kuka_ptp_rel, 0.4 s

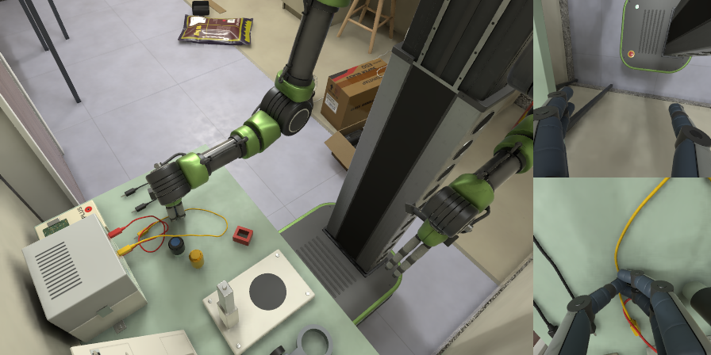R joints -5 8 87 -39 -103 -81, 501 -246 16, 1 2 -100, 16 99 2, 0, tips 0 -3 144, 12 2 146, -12 2 147. L joints 1 -58 141 0 -111 -1, 93 221 71, 20 0 -98, -98 0 -20, 126, tips 0 75 145, 12 -74 147, -12 -74 147. Torso joints 634. Base. Camera 624 283 873, -38 -46 -81, -81 59 4

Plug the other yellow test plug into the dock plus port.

R: PTP_REL {A1 0.07, A2 -1.20, A3 1.46, A4 -0.16, A5 0.87, A6 -1.31}
